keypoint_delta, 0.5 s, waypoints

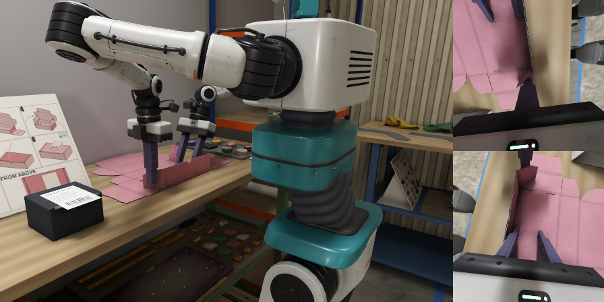R -134 343 1041, -25 90 -35, -82 0 58, 50. L -207 322 882, 0 100 0, 82 0 -58, 0. Base. Camera 361, 0 26 97, 100 -1 0

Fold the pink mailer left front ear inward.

R499513500503501501503502501 L525501557504499497497499503 B500500500
